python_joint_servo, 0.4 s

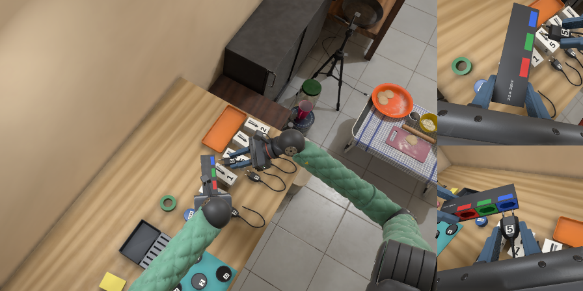R joints -18 34 29 129 -111 67 -26, 575 -488 171, 73 41 -55, 49 -87 0, 32. L joints 80 5 -98 107 -127 61 51, 592 -339 167, 27 -47 -84, -87 -50 1, 48. Torso joints 747. Camera 428 88 1411, 16 -43 -89, -91 -42 5
right.servo_j([-0.314, 0.600, 0.508, 2.246, -1.934, 1.168, -0.450])
right.gripper.move(0.032)
left.servo_j([1.403, 0.093, -1.708, 1.866, -2.214, 1.069, 0.882])
left.gripper.move(0.048)
torso.move(0.747)

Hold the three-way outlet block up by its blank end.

right.servo_j([-0.289, 0.612, 0.479, 2.239, -1.951, 1.168, -0.442])
right.gripper.move(0.022)
left.servo_j([1.402, 0.093, -1.708, 1.867, -2.218, 1.067, 0.884])
left.gripper.move(0.038)
